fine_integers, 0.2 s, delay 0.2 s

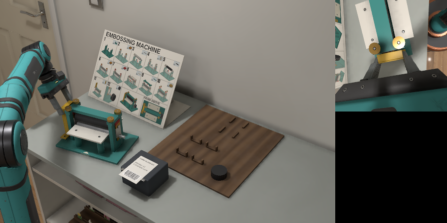R 583 122 135, -7 -40 -91, -99 15 1, 56. Base. Camera -660 -690 1117, 77 26 -58, 29 -96 -3
58339,12210,13477,18181,-21153,3801,5556,0,0,0

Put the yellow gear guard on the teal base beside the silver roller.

58300,12169,12703,18187,-21154,3810,4558,13,2,1
